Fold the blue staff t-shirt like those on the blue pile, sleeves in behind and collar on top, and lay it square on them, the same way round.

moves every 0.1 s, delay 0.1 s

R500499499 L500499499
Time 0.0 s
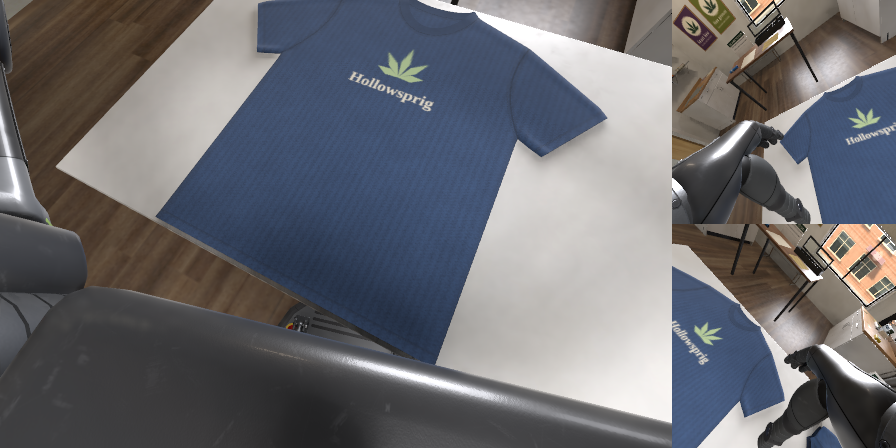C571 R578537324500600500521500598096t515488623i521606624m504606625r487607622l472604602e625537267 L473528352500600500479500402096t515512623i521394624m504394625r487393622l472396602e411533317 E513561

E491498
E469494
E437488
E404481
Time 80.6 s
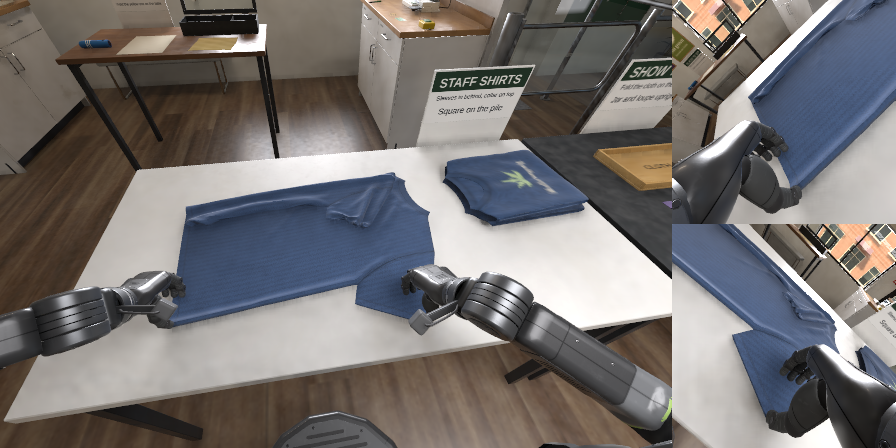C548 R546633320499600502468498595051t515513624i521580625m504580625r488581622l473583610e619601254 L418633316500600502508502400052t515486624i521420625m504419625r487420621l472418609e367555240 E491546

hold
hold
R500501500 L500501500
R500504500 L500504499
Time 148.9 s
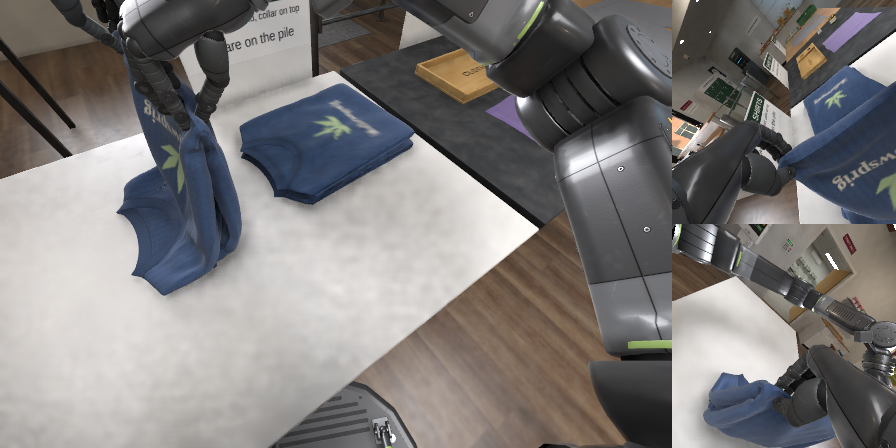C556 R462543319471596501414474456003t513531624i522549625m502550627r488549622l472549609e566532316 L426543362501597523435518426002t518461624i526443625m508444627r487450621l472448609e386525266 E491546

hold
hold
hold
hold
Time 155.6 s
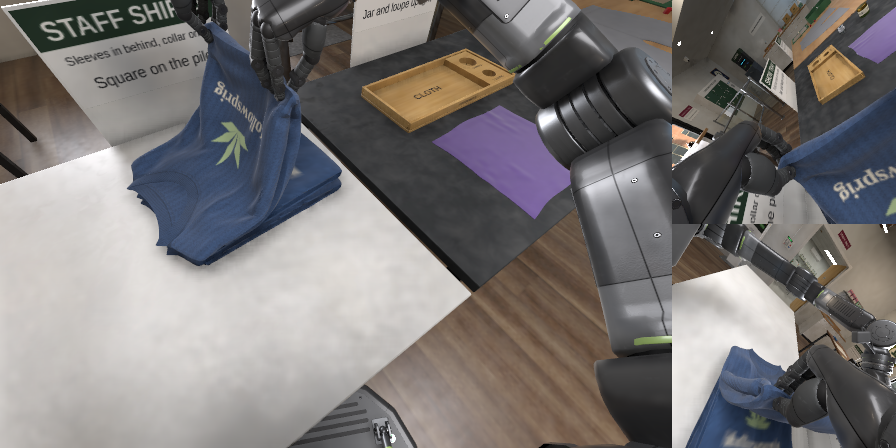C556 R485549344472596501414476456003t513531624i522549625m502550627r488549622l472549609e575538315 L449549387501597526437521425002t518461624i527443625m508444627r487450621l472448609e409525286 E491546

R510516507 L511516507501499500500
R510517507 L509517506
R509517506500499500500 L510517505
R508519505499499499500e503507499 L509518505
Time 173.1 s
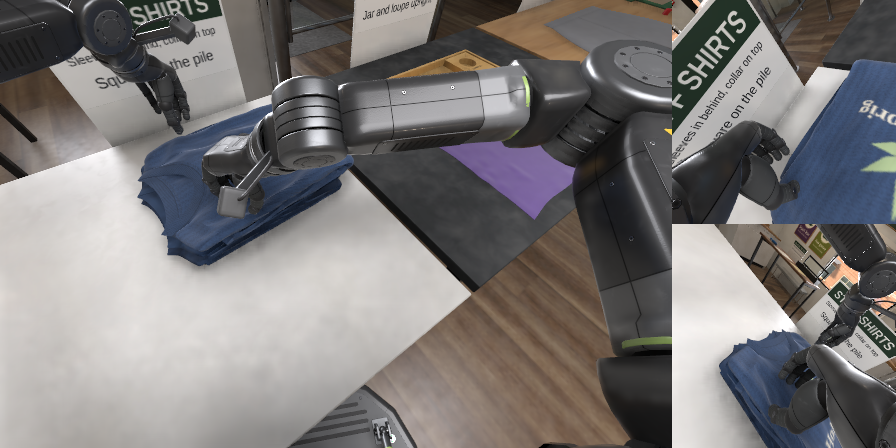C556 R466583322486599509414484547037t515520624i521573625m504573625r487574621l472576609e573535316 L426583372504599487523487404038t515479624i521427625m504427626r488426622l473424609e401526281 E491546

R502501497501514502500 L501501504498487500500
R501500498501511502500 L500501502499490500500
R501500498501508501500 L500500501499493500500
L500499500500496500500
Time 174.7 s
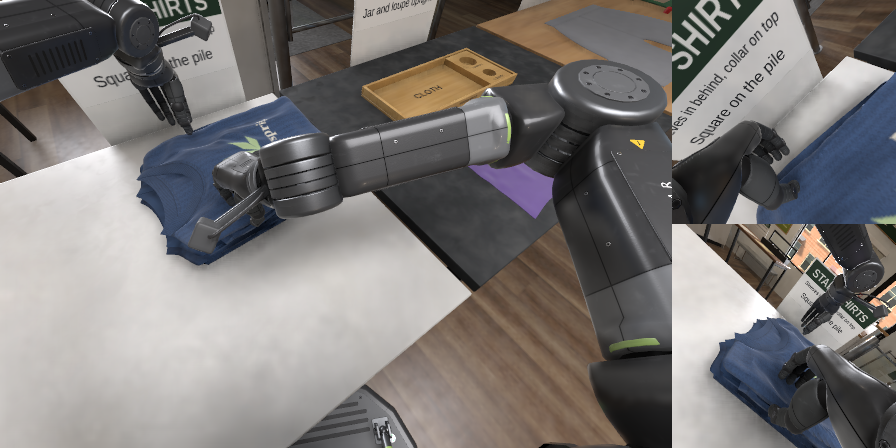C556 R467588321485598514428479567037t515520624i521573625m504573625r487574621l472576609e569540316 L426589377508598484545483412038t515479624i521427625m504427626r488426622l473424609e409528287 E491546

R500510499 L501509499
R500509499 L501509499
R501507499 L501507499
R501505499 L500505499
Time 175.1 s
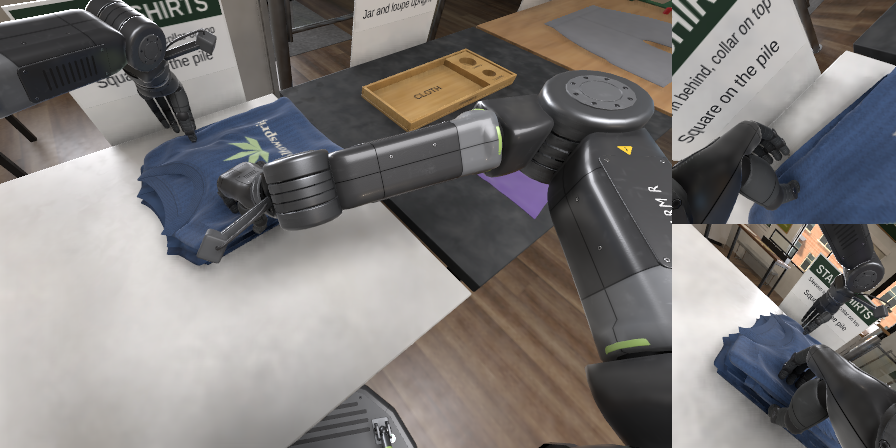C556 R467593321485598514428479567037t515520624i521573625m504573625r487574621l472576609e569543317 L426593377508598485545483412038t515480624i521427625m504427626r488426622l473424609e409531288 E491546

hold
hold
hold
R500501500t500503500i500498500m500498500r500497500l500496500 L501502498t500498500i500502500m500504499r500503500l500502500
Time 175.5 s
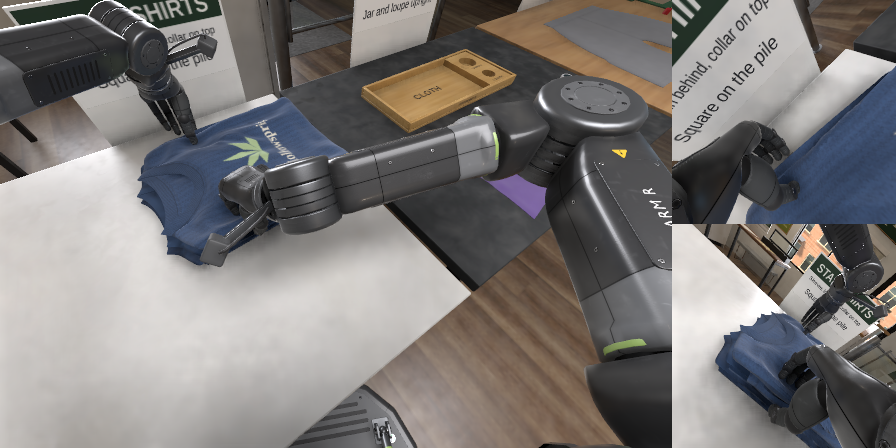C556 R467594321484598515428479567038t515520624i521573625m504573625r487574621l472576609e569544317 L426594378508598485545483412039t515480624i521427625m504427626r488426622l473424609e409531288 E491546

R500501501t500505500i500496500m500496500r500495500l500494500 L502502497t500495500i500504500m500506499r500505500l500504500
R499501501l500494500 Lm500505500r500505500l500504500
R499501501t500504500i500496500m500496500r500495500l500495500 L501502497i500504500m500504500r500505500l500505500
Rt500504500i500496500m500496500r500495500l500495500 L501502497t501496500i500504500m500504500r500505500l500505500
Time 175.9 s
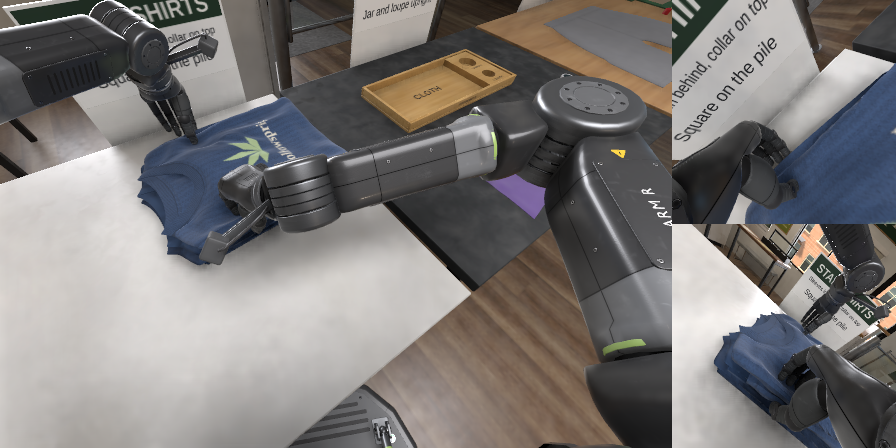C556 R466594322484598515429479567030t515525624i521570625m504570625r487569621l472570609e569544317 L426594377508598484545482412031t514477624i521431625m504432625r488431622l473428609e409531288 E491546

R500501500i500496500m500496500r500495500l500495500 L501502497m500505500r500505500l500505500
R499501501t500504500i500496500m500496500r500495500l500495500 L501502497t501496500i500504500m500505500r500505500l500505500
Rt500504500i500496500m500496500r500495500l500495500 L501502497i500504500m500505500r500505500l500505500
R500501500t500504500i500496500m500496500r500495500l500495500 L501503496t501496500i500504500m500505500r500505500l500505500
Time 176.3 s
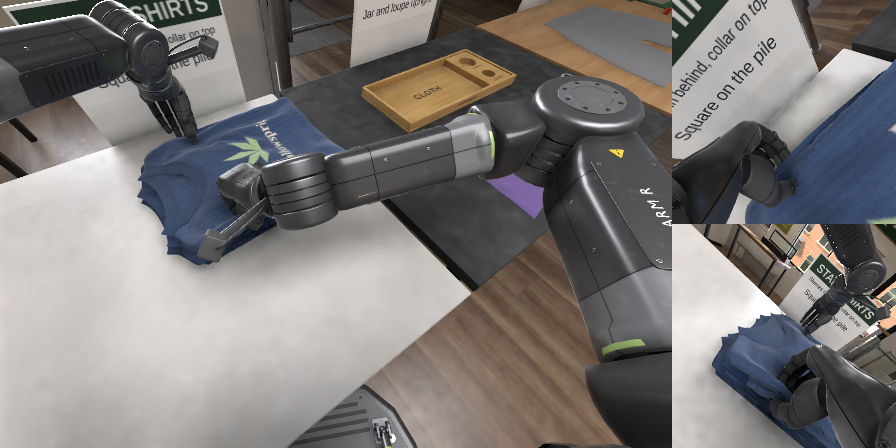C556 R466594322484598515428478566023t516528624i521566625m504566625r487563622l472564609e568544317 L426594377508598485545483412023t514475624i521435625m504438625r488437622l472434609e408531288 E491546

R499502501t499504500i500495500m500496500r500495500l501495500 L501503496t501496500i500504500m500505500r500505500l500506500
Rt499504500i500495500m500496500r500495500l501495500 Lt501496500i500504500m500505500r500505500l500506500
R500502500t500505500i500495500m500496500r500494500l500495500 L501503497t500496500i500504500m500505500r500505500l500506500
R500502501t500506500i500494500m500496501r501494500l500495500 L501503496t500495500i500505500m500506499r500505500l500506500
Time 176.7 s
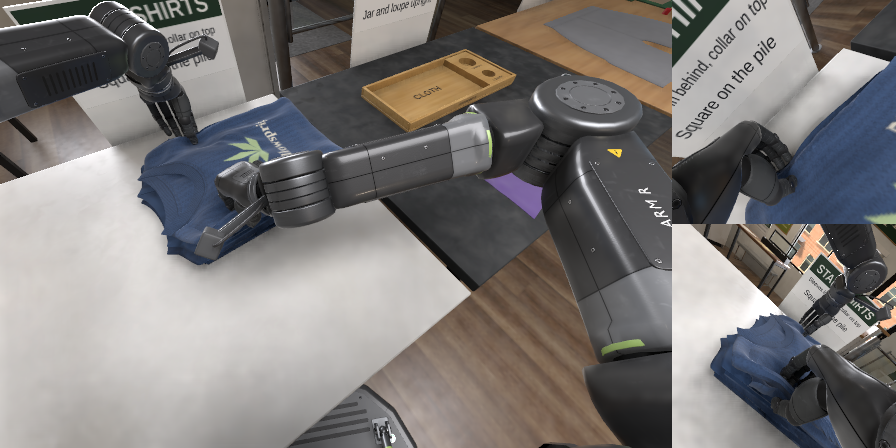C556 R465594323484598515428478566016t515531625i521563626m504563625r487558622l473557609e568544317 L427594376508598485545483412016t515472624i521440625m504443626r488444622l472442609e407531287 E491546

R499503501t500507499i500493499m500495500r501494499l500495500 L501503496t500495500i500505500m500506499r500505500l500506500
R500503500t500508499i500492499m500495500r500493499l500495500 Lt500495500i500506500m500506499r500506500l501506500
Rt500504499i500492499m500494500r500494500l500496500 Lt500499500i500506500m500506500r500506500l501505500
Ri500498499m500494500r500495500 Li500507499m500507499
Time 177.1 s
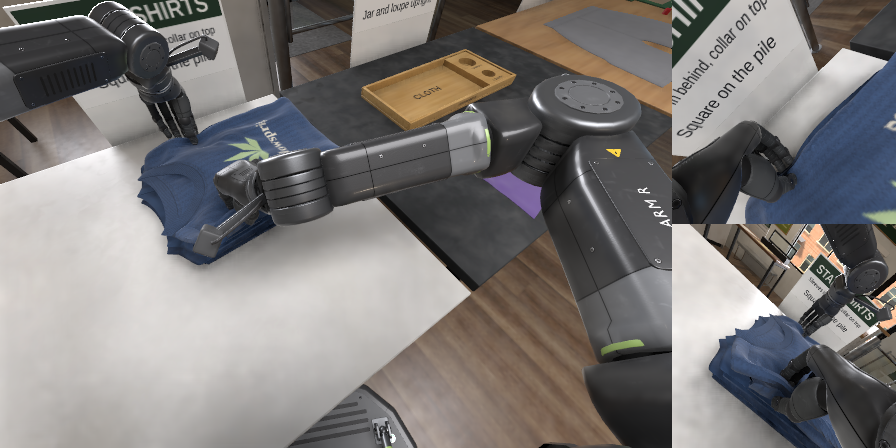C556 R465593324484598515429478566011t514533626i521559626m504559626r487551622l472551609e567544317 L427594376508599485545483412009t515470625i521444626m504447626r487450622l472449610e407530287 E491546

Rm500494499 L501504498i500508499
Rt501510498i500494499m500498499r500500499l500502500 Lt500495499i500503499m501503498
Rt502514496i500492498m500497498 Lt500490498i499504498m501503498
Rt502517495i500491497 Lt501486497i499505498m501504498
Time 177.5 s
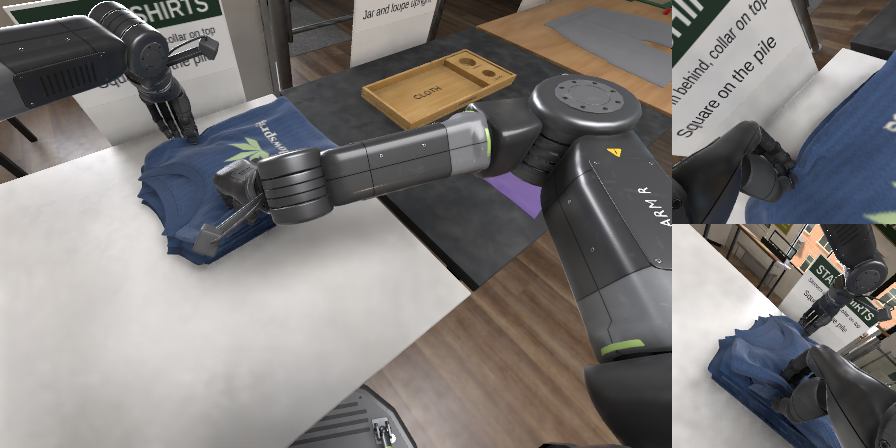C556 R465593324484598515428478566009t514533625i521558626m504556626r487549622l472550609e567544317 L427594375508599485545483412004t515470625i521451625m504451626r487453622l473451610e407530287 E491546

Ri499491497
Lt501486496i500504498
Lm500505498
Rt503522492i499487495m501495497 Lt502478493i499509496m500507497
Rt505534484i499480491m501491495 Lt504465485i498516492m501511494
Rt506541477i498476488m501489494 Lt505457478i498521489m502513493
Rt507541477i499476488 Lt505457478
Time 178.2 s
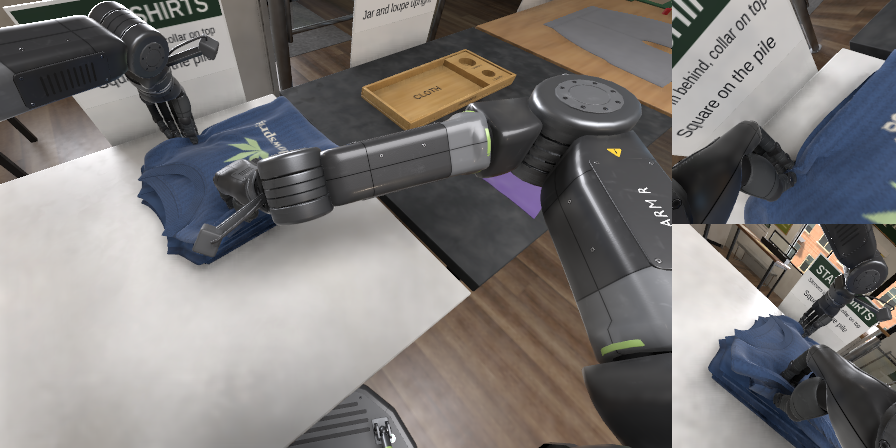C556 R465593324484598515428478566003t514538624i520556626m504556625r487551622l472552609e567544317 L427594375508598485545483412000t516467624i521451625m503452626r487453622l473451610e407530287 E491546

Lt505458478i497523488
Li497524488
Lt505458477m503513492
Li497525487
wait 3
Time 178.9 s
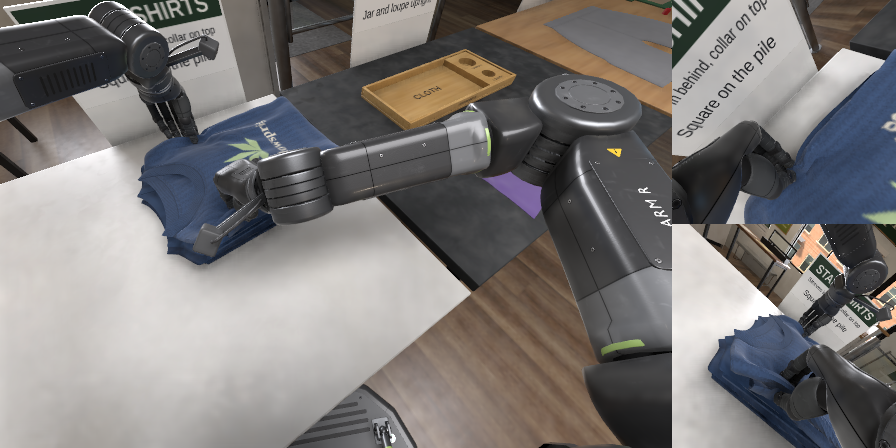C556 R465593324484598515429478567002t514539624i521556626m504556625r487551622l472552609e567544317 L427594375508599485545483412000t516465624i521450626m503452626r487453622l473451610e407530287 E491546

R501502498 L501502499
R501500498 L500500498
R500498498 L500497498
R500495498 L500495498
R500494497 L500494497
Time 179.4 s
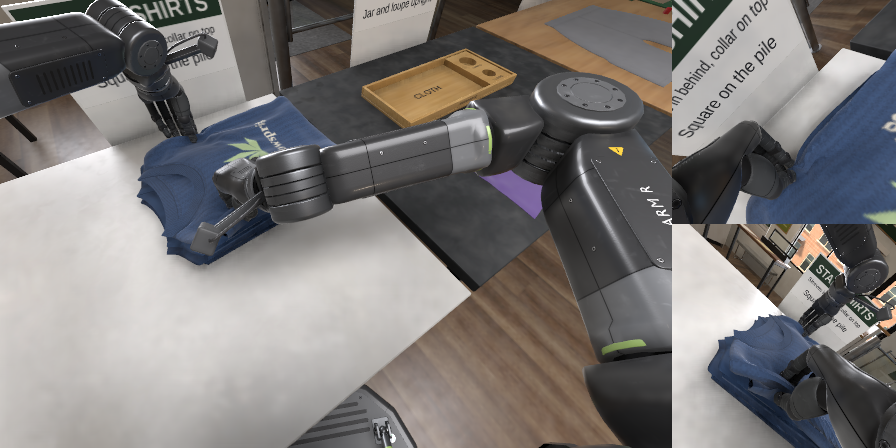C556 R465592323485598514429479567002t514539624i521556626m504556625r487551622l472552609e567543317 L427593375508598484545482412000t516465624i521450626m503452626r487453622l473451610e407530286 E491546

R500495497 L499494496
R499495496 L498495495
R498496495 L496496495
R498497495 L495497494
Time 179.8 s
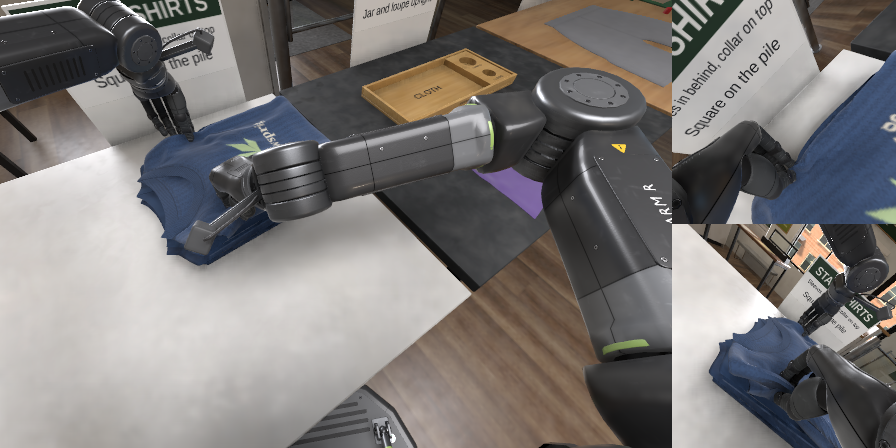C556 R464590322485598514428479567002t514539624i521556626m504556625r487551622l472552609e567542317 L426591373508598485545483412000t516465624i521450626m503452626r487453622l473451610e405529285 E491546

R498498495 L496498494
R498498495 L496498494
R498499495 L496499494
R499500496e497497500 L496500494e498497498
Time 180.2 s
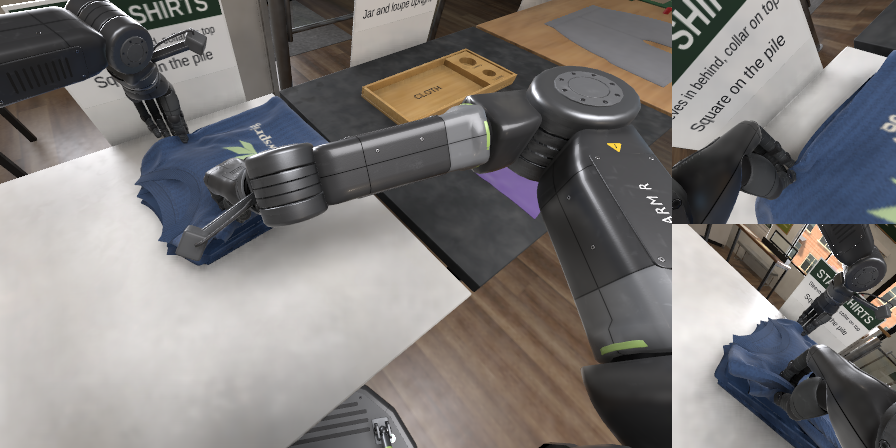C556 R463590320485598514428479567002t514539624i521556626m504556625r487551622l472552609e565542317 L424591371508598485545483412000t516465624i521450626m503452626r487453622l473451610e403528283 E491546

R499501496 L497500495
R499500496 L498499496
L498500497
L499500498
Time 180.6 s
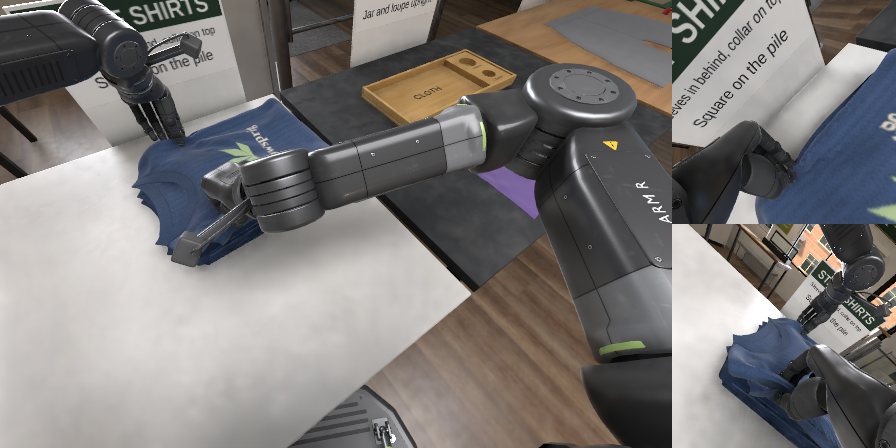C556 R462591319485598514428479567002t514539624i521556626m504556625r487551622l472552609e564541317 L423591370508599485545483412000t516465624i521450626m503452626r487453622l473451610e401527282 E491546

hold
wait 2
R500499498 L499499498
R499500497 L498499497
R499500496 L496499496
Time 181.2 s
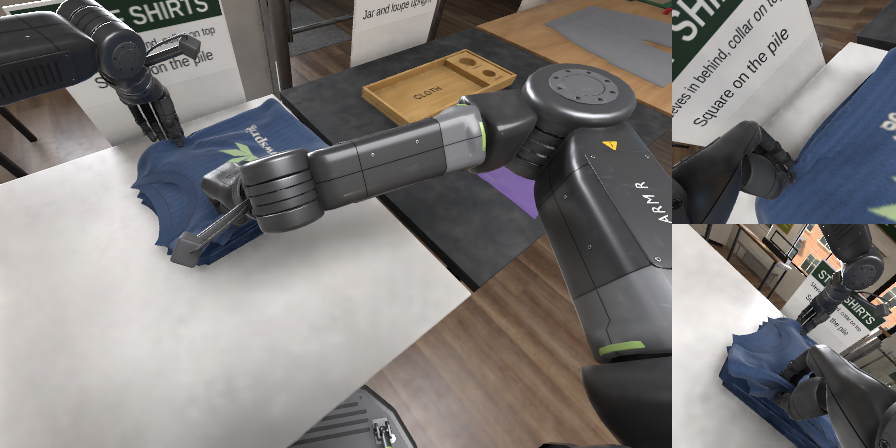C556 R462591319485598514428479567002t514539624i521556626m504556625r487551622l472552609e564541317 L422591369508598485545483412000t516465624i521450626m503452626r487453622l473451610e401527281 E491546

R499500496 L496499496
R499500497 L497500497
R500501498 L499501499
R501503499 L500503499
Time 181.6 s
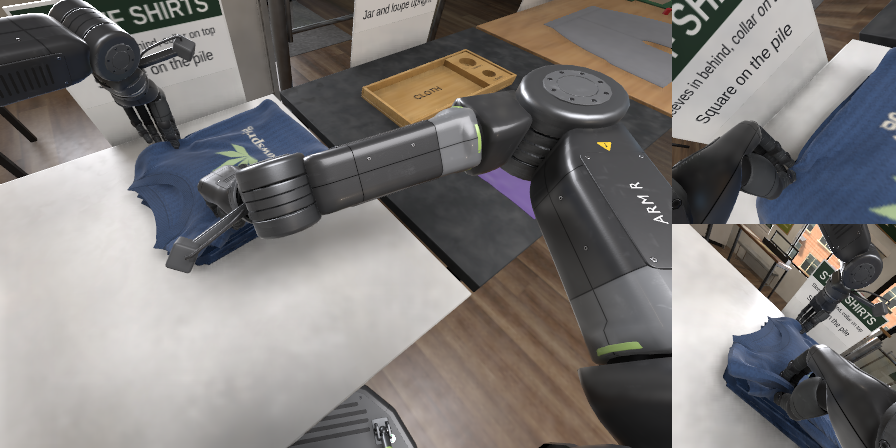C556 R461591318485598514428479567002t514539624i521556626m504556625r487551622l472552609e563542317 L420592368508598485545483412000t516465624i521450626m503452626r487453622l473451610e399527280 E491546

R501504499 L501503499
R501503499 L501503499
R501502499 L501503499
R501502499
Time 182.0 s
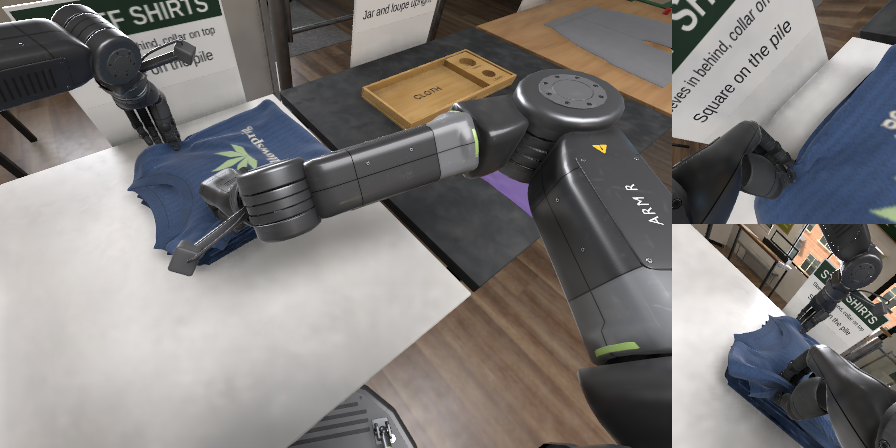C556 R461592318485598514428479567002t514539624i521556626m504556625r487551622l472552609e563543317 L420593368508598485545483412000t516465624i521450626m503452626r487453622l473451610e399528281 E491546

hold
hold
R502501498t506539478i498476489m500489495 L500501501t505459479l500499500
R503501497t504527487i499485493m500495497r500504500l499505501 L499500502t503470487i498514494m501504496r499494500l499495500
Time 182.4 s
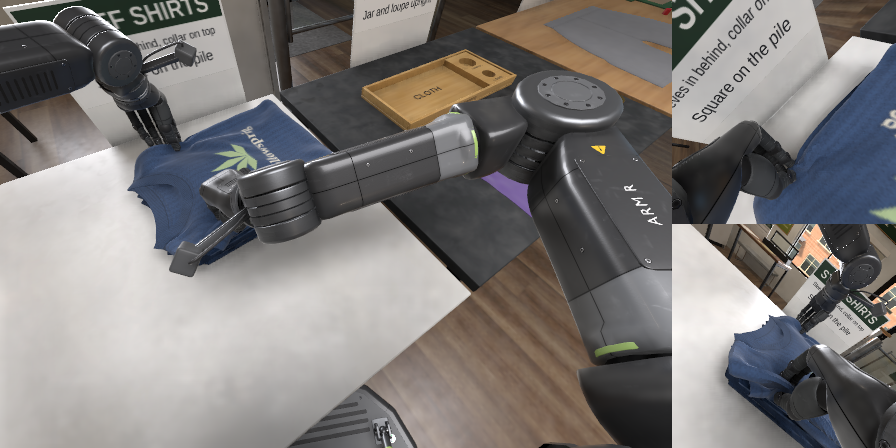C556 R461593318485598514428479567002t514539624i521556626m504556625r487551622l472552609e563543317 L420593369508598485545483412000t516465624i521450626m503452626r487453622l473451610e399528281 E491546

R504501496t502503497i500502498m500507499r500515501l499515501 L499500503t500494497i500494499m501489499r499484501l498486501
R505501496t501484500i500515499m501514500r500518500l500518500 L498500504t499512500i501482500m500476501r499476500l499478500
R505501496t501481501i499515500m500515501r501514499l501516499 L498500504t500516500i502479499m501481499r500482500l501481500
R504500496t500480501i499514500m500512501r501509499l500510499 L499499504t500516500i501482499m500486499r501489499l501489499
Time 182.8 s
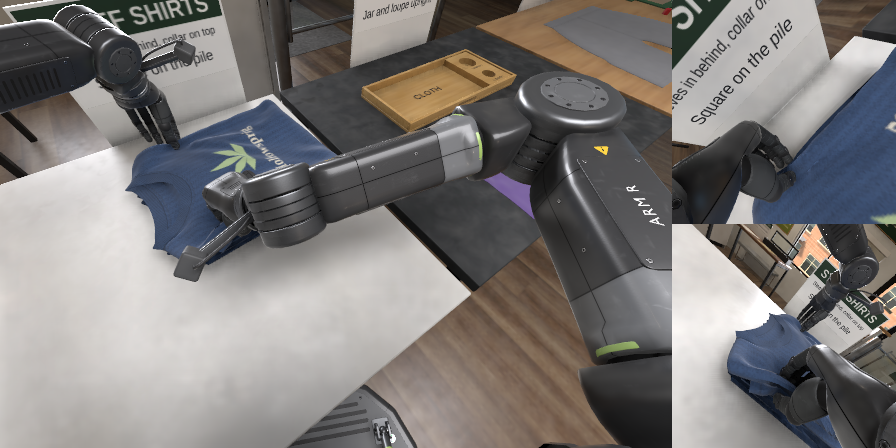C556 R463593316485598514428479567018t515532623i521566625m504566624r487567623l472567610e563543317 L419594370508598484545482412018t515470624i521438625m504435626r486434622l471434610e400529282 E491546

R504499496t500492501i499508500l501505500 L499499503t500512500i500493500m500496499l501495499
R504499496t500499500i500505499 L499499503t500508500
R504499496i500499500 L499498503
R504499496i500497500m500498500 L500498503i500501500l500499500
